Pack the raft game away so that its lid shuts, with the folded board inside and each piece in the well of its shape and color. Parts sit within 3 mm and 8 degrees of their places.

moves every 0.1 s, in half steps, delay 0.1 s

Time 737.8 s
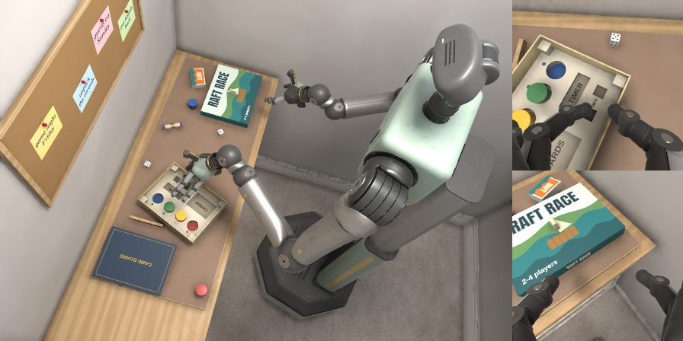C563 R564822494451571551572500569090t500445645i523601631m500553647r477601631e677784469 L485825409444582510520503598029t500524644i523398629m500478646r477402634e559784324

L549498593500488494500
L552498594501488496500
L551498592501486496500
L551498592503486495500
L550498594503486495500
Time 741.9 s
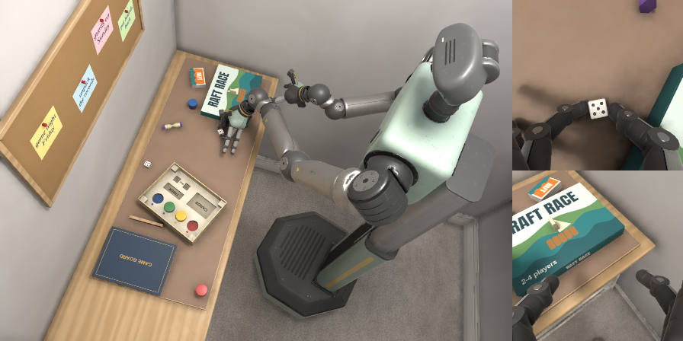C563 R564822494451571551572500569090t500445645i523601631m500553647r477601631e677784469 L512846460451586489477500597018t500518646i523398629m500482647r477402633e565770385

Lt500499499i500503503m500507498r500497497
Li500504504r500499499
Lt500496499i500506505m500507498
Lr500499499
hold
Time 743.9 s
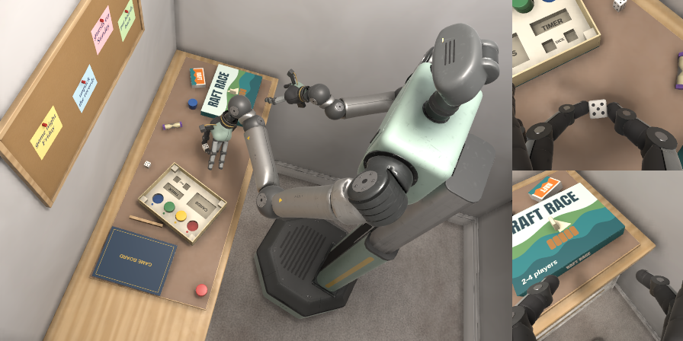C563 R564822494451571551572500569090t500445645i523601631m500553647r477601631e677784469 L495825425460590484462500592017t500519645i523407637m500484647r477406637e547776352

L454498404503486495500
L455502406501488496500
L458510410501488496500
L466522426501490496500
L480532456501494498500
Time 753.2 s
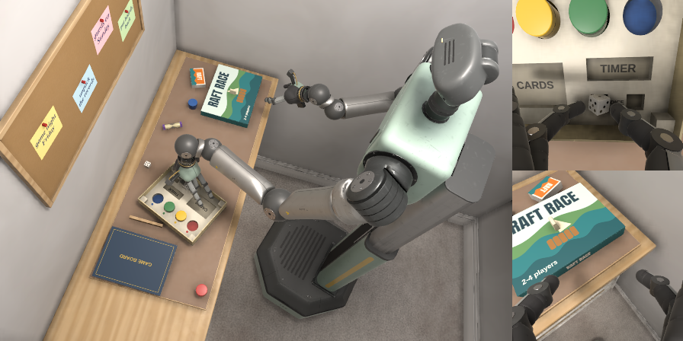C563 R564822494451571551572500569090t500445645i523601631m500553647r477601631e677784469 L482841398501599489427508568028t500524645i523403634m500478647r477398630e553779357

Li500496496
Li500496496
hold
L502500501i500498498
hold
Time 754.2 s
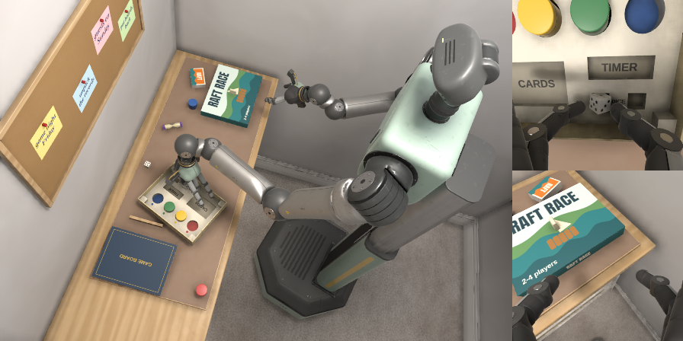C563 R564822494451571551572500569090t500445645i523601631m500553647r477601631e677784469 L482840398501599489427509568028t500524645i523399631m500478647r477398629e553778357

L491500506507500511500i500499499
L493502506
L497502503
L498504501
L498504501
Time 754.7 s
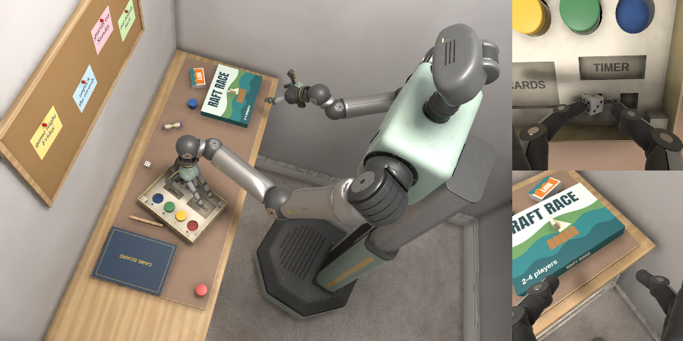C563 R564822494451571551572500569090t500445645i523601631m500553647r477601631e677784469 L480841400497600492427503568028t500524645i523397629m500478647r477398629e554779358

L498504501
L500504500
hold
hold
hold
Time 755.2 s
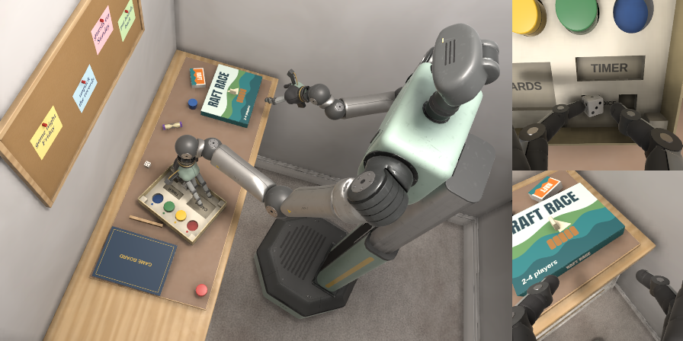C563 R564822494451571551572500569090t500445645i523601631m500553647r477601631e677784469 L479842400497600492427503568029t500524645i523397629m500477647r477398629e554779359

L503494497502500499500
L503488497
L500482500
L495478503
L489482507
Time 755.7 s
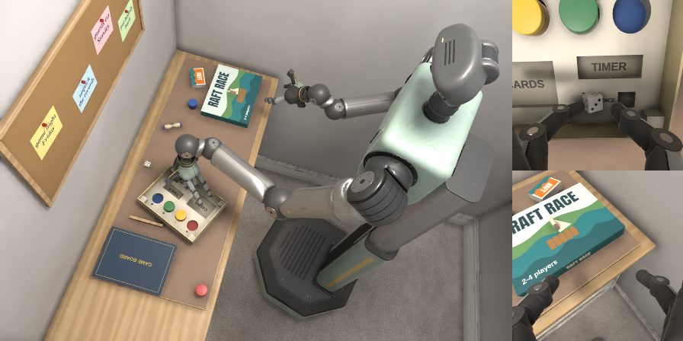C563 R564822494451571551572500569090t500445645i523601631m500553647r477601631e677784469 L479839400497600493427503568029t500524645i523397629m500478647r477398629e553778358

L487488507
L490496509
L491500506
L499502502
L503504497
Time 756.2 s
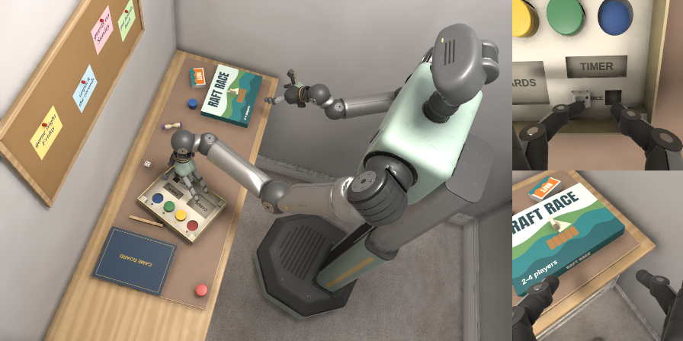C563 R564822494451571551572500569090t500445645i523601631m500553647r477601631e677784469 L476839402497600493427503568029t500524645i523397629m500478647r477398629e551776361

L507504494
L507504494
L507506494
L505508495
L505510497m500496501
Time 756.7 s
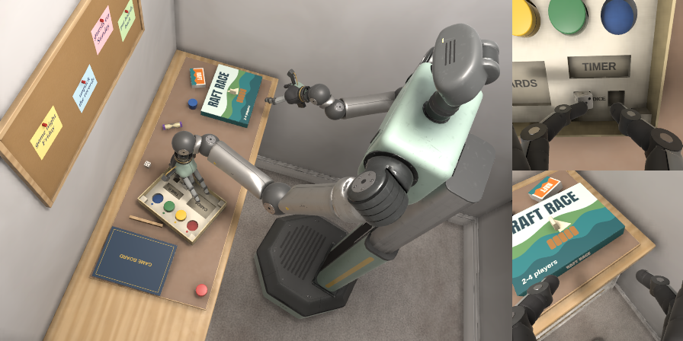C563 R564822494451571551572500569090t500445645i523601631m500553647r477601631e677784469 L477839402497600493427503568024t500524645i523397629m500482645r477398629e552777361

L507508496m500494502
hold
L505506495m500491504
Lm500489504
Lm500488504
L505508495m500487504
L508510492499498498500m500486504
L511514487m500485505
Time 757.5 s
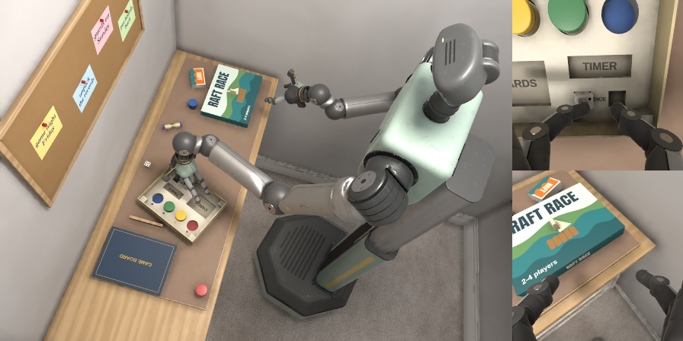C563 R564822494451571551572500569090t500445645i523601631m500553647r477601631e677784469 L478840402497600493426503568022t500524645i523397629m500485644r477398629e552777361

L511514487m500483505
L511514487m500480505
L511514487m500478506
Lm500476506
Lm500473506
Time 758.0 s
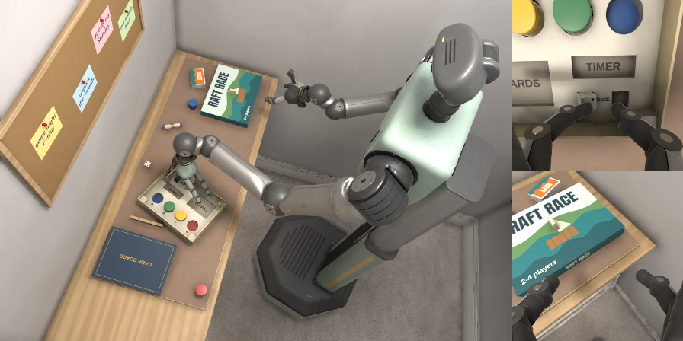C563 R564822494451571551572500569090t500445645i523601631m500553647r477601631e677784469 L478840401497600493426503568019t500524645i523397629m500487644r477398629e553778360

Lm500471506
Lm500469506
Lm500468506
Lm500466506
L509514487501500498500m500464506
L507514488m500463506
L506508490m500461505
L506504490m500462504
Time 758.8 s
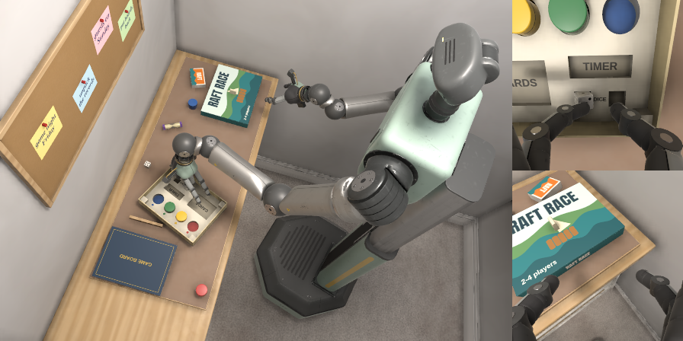C563 R564822494451571551572500569090t500445645i523601631m500553647r477601631e677784469 L478839401497600494426502568026t500524645i523397629m500480646r477398629e553778360

L513504486502500501500m500464503
L518506483503500505500
L522514482503500503500m500478501
L518522483m500481501
L515530486m500482501
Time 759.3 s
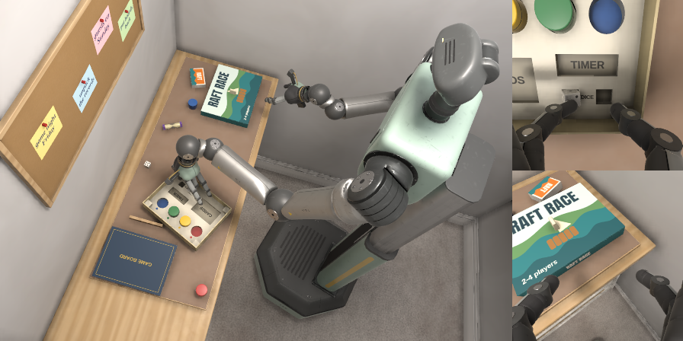C563 R564822494451571551572500569090t500445645i523601631m500553647r477601631e677784469 L480839399495600496426499568035t500524645i523397629m500471647r477398629e556780357

L512534489m500482502
L510534491m500482503
Lm500482504
Lm500483505
hold
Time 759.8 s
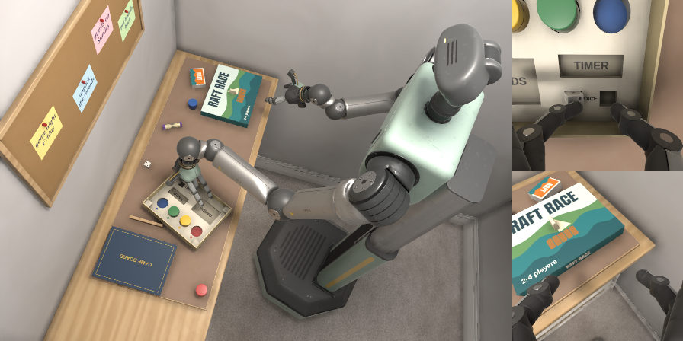C563 R564822494451571551572500569090t500445645i523601631m500553647r477601631e677784469 L480840399496600495426500568029t500524645i523397629m500478645r477398629e556780358

Lm500480506
hold
hold
Lm500476505
Lm500476504
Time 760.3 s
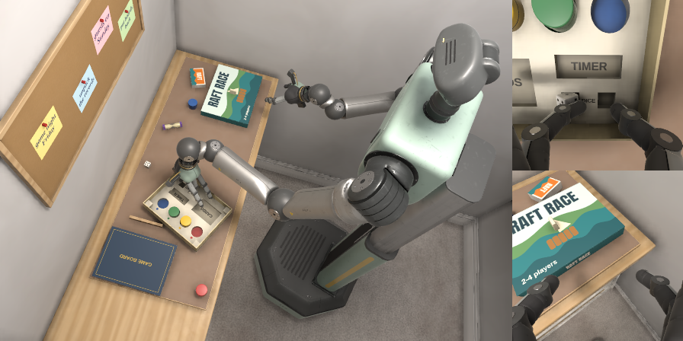C563 R564822494451571551572500569090t500445645i523601631m500553647r477601631e677784469 L480842399496600495426500568030t500524645i523397629m500476649r477398629e556780358

Lm500480502
hold
L508500492502500501500t500500499m500482501
L508488492503500503500
L510478489m500487500
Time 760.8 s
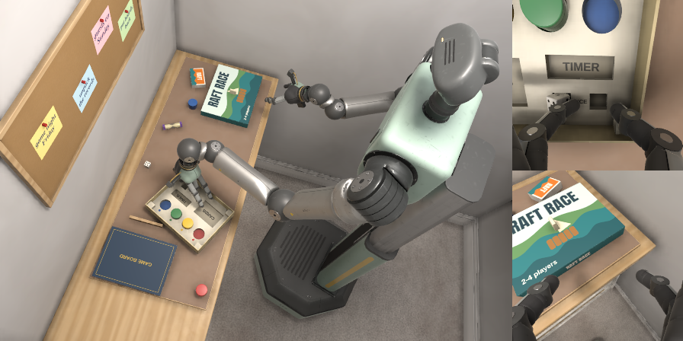C563 R564822494451571551572500569090t500445645i523601631m500553647r477601631e677784469 L481841398495600496426499568041t500523645i523397629m500465650r477398629e557781356

L513476486m500496499
L522482480m500501499
L534492472m500505498
L536504470m500507498
L533514475t500500501m500507499
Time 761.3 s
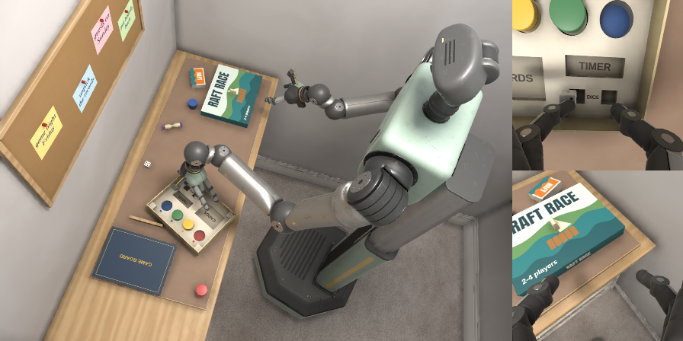C563 R564822494451571551572500569090t500445645i523601631m500553647r477601631e677784469 L487837393494600497426498568037t500524644i523397629m500469647r477398629e560785347

L522524482m500505500
L512530491m500502501
L507530496
Lm500493505
Lm500487507
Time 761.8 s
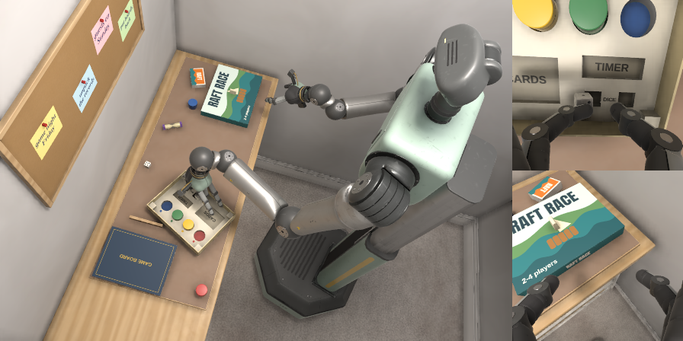C563 R564822494451571551572500569090t500445645i523601631m500553647r477601631e677784469 L489839391494600497426498568017t500524645i523397629m500489641r477398629e563786346

Lm500484508
Lm500480509
L507516494m500476509
Lm500473509
Lm500470509
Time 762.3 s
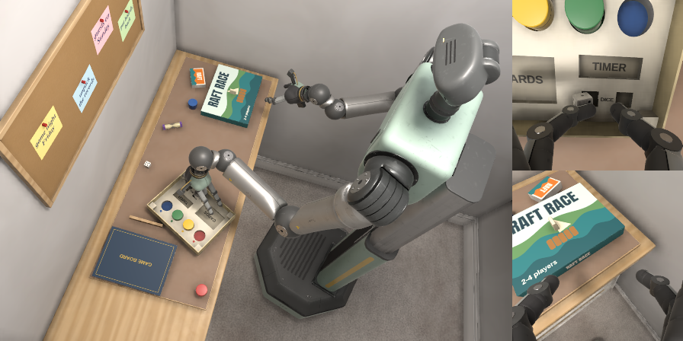C563 R564822494451571551572500569090t500445645i523601631m500553647r477601631e677784469 L489839392494600497426497568016t500524645i523397629m500490643r477398629e563786346

Lm500468508
Lm500466508
Lm500464507
L508518492m500462507
L510516491m500460507
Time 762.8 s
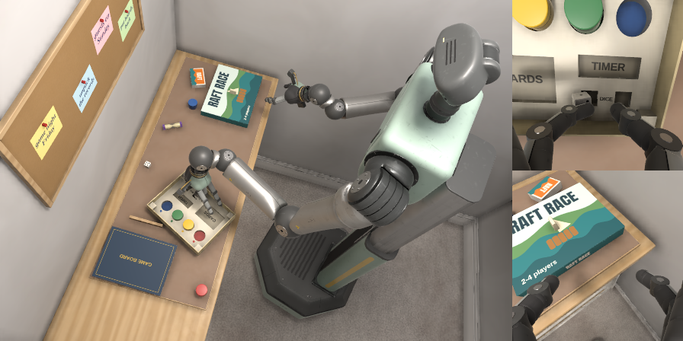C563 R564822494451571551572500569090t500445645i523601631m500553647r477601631e677784469 L489839392493600497427497568018t500524645i523397629m500488644r477398629e563786346

L510512491m500459506
L510510491m500458506
L510510491m500457505
L508510492m500458504
L506512492m500463502
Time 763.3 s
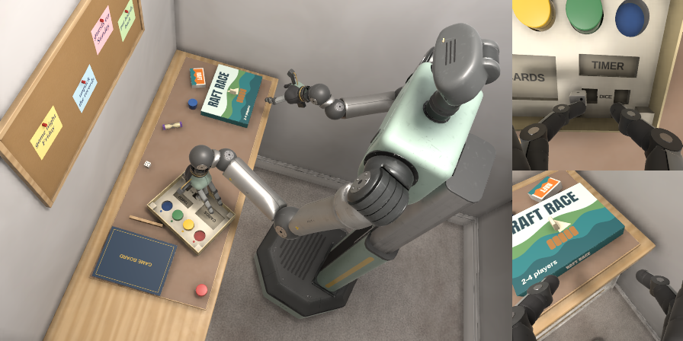C563 R564822494451571551572500569090t500445645i523601631m500553647r477601631e677784469 L490837391494600497426497568038t500524645i523397629m500468648r477398629e562786345

L502514493m500474501
L501510496m500489500
L500498500m500506501
L500490500m500517502
L501486498m500523501
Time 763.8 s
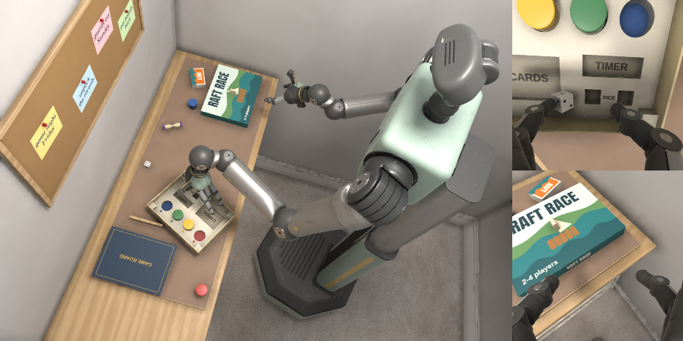C563 R564822494451571551572500569090t500445645i523601631m500553647r477601631e677784469 L490837391494600496426498568054t500524645i523397629m500452650r477398629e561786344

L501488498m500524499
Lm500521497
Lm500514497
Lm500508498
hold
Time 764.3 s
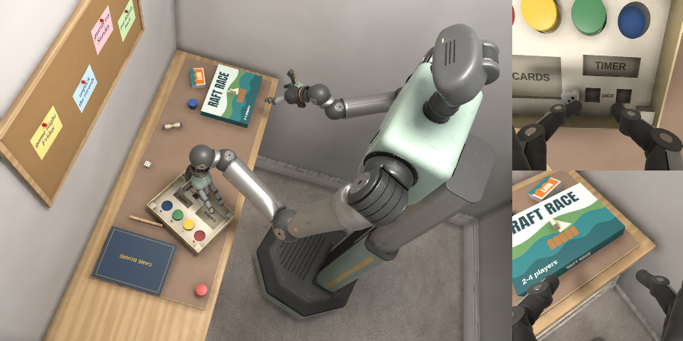C563 R564822494451571551572500569090t500445645i523601631m500553647r477601631e677784469 L490836391494600497426498568030t500524645i523397629m500476647r477398629e561786343

L505494497499500498500
L508490492
L516490483497500495500
L525494477496500491500e501502481
L527498476496502491500
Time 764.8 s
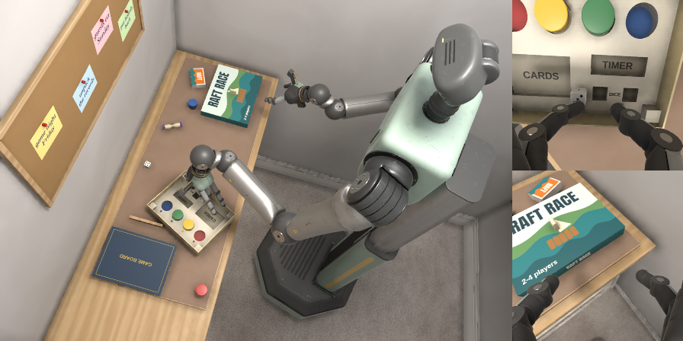C563 R564822494451571551572500569090t500445645i523601631m500553647r477601631e677784469 L493834388498600494426503568029t500524645i523397629m500477647r477398629e561786339

L524502479496502491500
L515508486
L507514494
L504512499
hold
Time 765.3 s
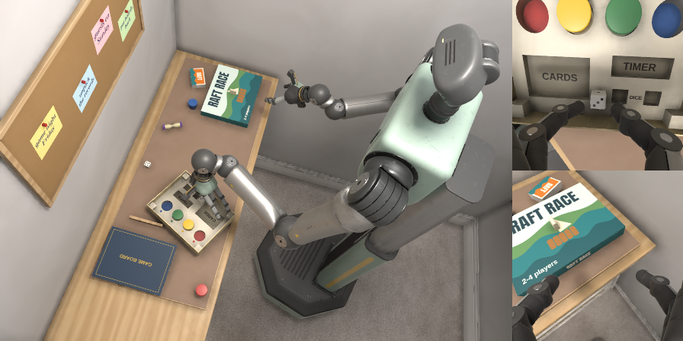C563 R564822494451571551572500569090t500445645i523601631m500553647r477601631e677784469 L496837385502600492427507568029t500524645i523397629m500477647r477398629e562786338

hold
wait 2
L500508500
L502516499
L502518499
L502514499
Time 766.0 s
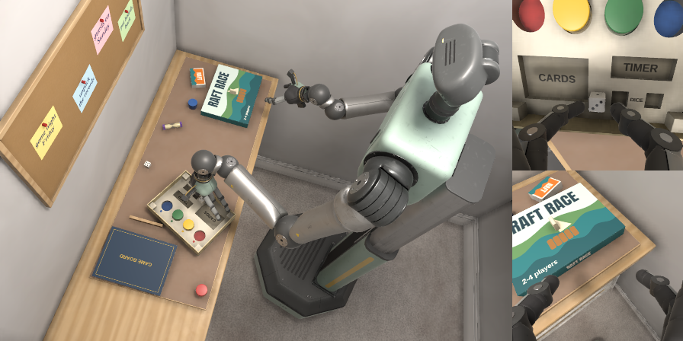C563 R564822494451571551572500569090t500445645i523601631m500553647r477601631e677784469 L496840385502600492427507568029t500524645i523397629m500477647r477398629e563787339

L502508499501500502500
hold
L501500498
Lt500497500m500502500
Lt500494500m500505500
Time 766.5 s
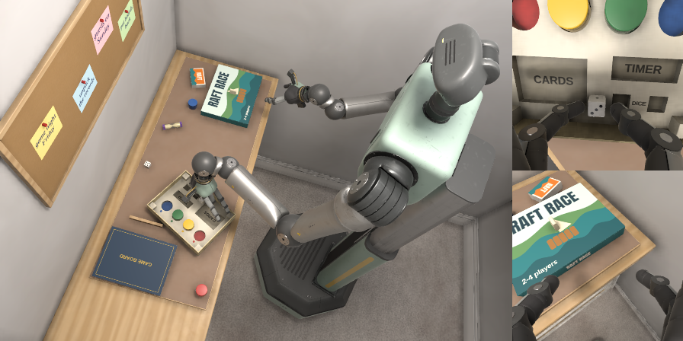C563 R564822494451571551572500569090t500445645i523601631m500553647r477601631e677784469 L496841385502600493427506568027t500523645i523397629m500478647r477398629e564787340

Lm500505500
Lt500494500m500505500
Lt500498500m500501500
Lt500496499i500502502m500505499r500503502
Li500504503r500505504
Li500504504r500506505
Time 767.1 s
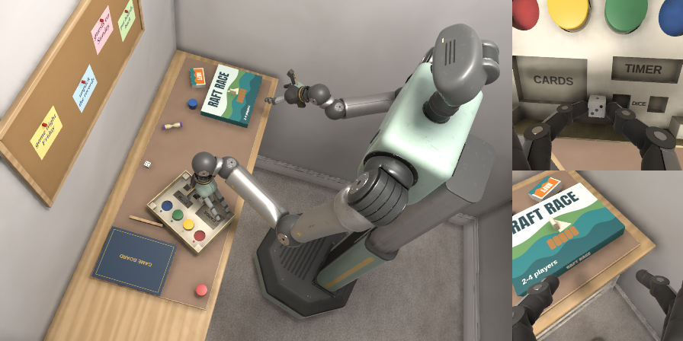C563 R564822494451571551572500569090t500445645i523601631m500553647r477601631e677784469 L496841385502600492427506568017t500518645i523400631m500483647r477401632e564787340

Lt500496499i500504503
Li500505504r500505504
Li500504503
Li500504503
L501494498
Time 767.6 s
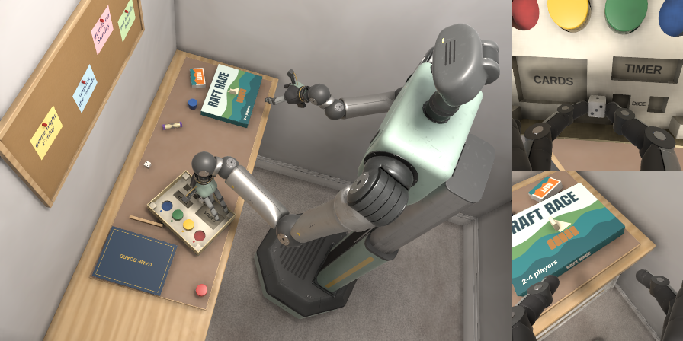C563 R564822494451571551572500569090t500445645i523601631m500553647r477601631e677784469 L496841385502600492427506568017t500517645i523405635m500483647r477406636e564787340

L502490499
L495488503
L488490509
L481494515
L476496521
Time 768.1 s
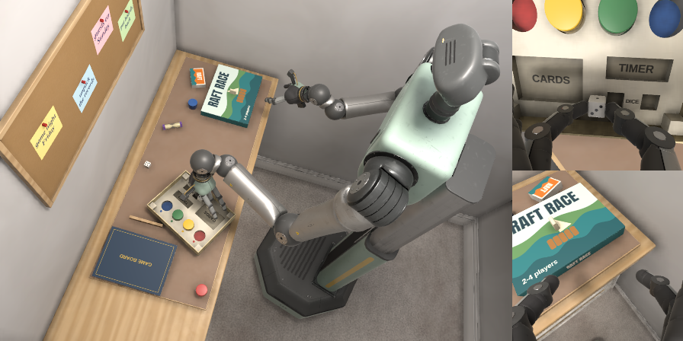C563 R564822494451571551572500569090t500445645i523601631m500553647r477601631e677784469 L493839388502600492427506568017t500517645i523406636m500483647r477406636e562786342

L481500515
L488502509
L495502503
L500502500
hold
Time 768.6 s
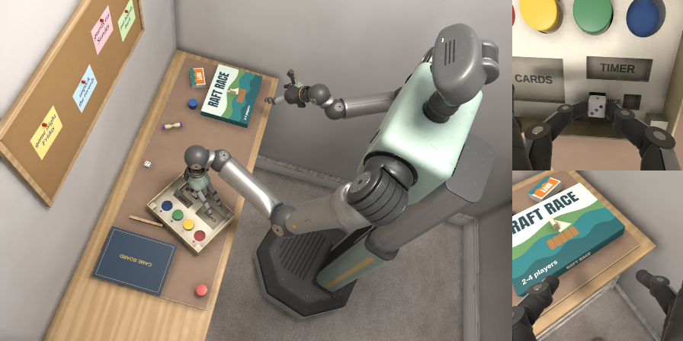C563 R564822494451571551572500569090t500445645i523601631m500553647r477601631e677784469 L490840390502600492427506568017t500517645i523406636m500483647r477406636e560785346

hold
hold
L502500499500498500500
L502502499500496500500
L500502500
L499504498
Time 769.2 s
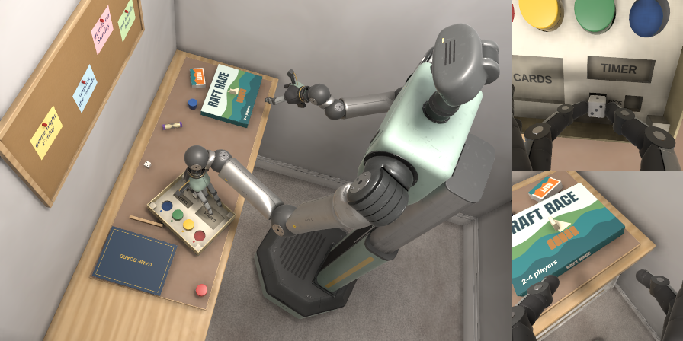C563 R564822494451571551572500569090t500445645i523601631m500553647r477601631e677784469 L490841390502600492426506567017t500517645i523406636m500483647r477406636e560784347

L501506498
hold
L504502499
L502502499
hold
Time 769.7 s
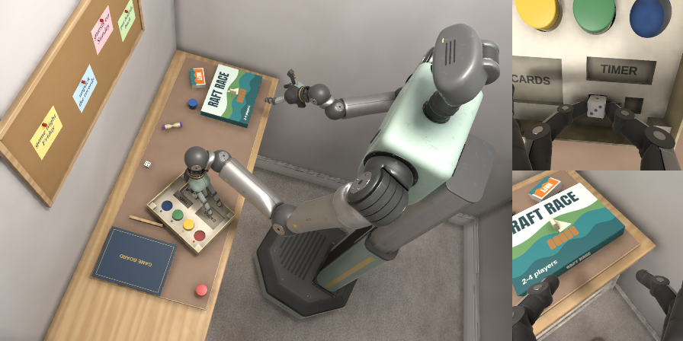C563 R564822494451571551572500569090t500445645i523601631m500553647r477601631e677784469 L490842390502600492426506567017t500516645i523406636m500482647r477406636e560785347

hold
L501496498
L501494498
hold
L503496497t500498499m500506498
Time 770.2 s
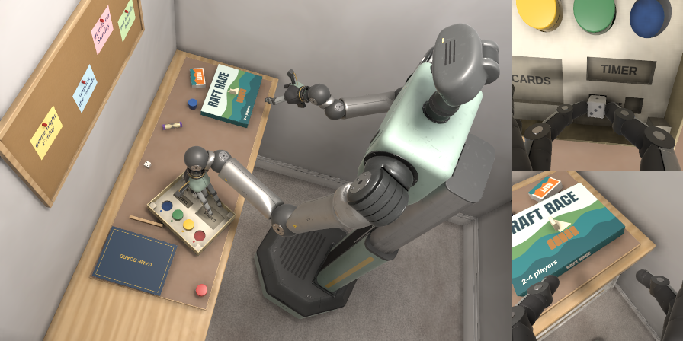C563 R564822494451571551572500569090t500445645i523601631m500553647r477601631e677784469 L490841390502600492426506567017t500517645i523406636m500482647r477406636e560785347

hold
hold
hold
L500500500
L500502500
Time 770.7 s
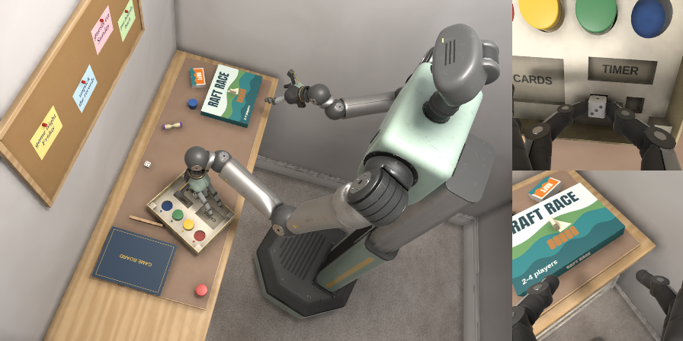C563 R564822494451571551572500569090t500445645i523601631m500553647r477601631e677784469 L490841390502600492426506567017t500517645i523406636m500483647r477406636e560785346

L502502499
L501502498
hold
hold
hold
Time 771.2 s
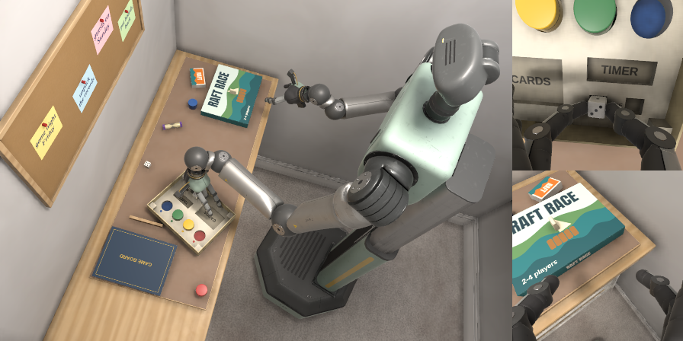C563 R564822494451571551572500569090t500445645i523601631m500553647r477601631e677784469 L490842390502600492426506567017t500517645i523406636m500483647r477406636e560785347

L504498499
L504496499
hold
L501496498
L501498498
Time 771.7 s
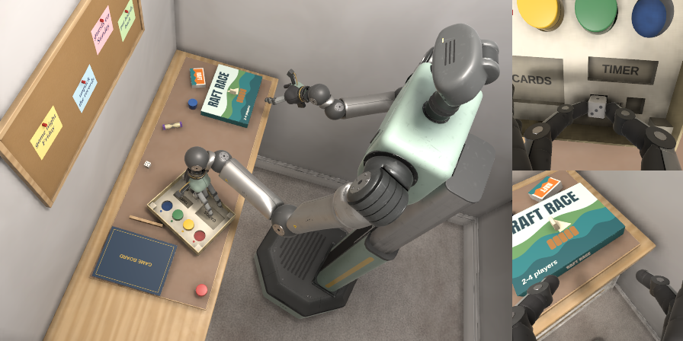C563 R564822494451571551572500569090t500445645i523601631m500553647r477601631e677784469 L491841390502600492426506567017t500517645i523406636m500483647r477406636e560785346

L501502498
L502502499
L504502499
hold
hold
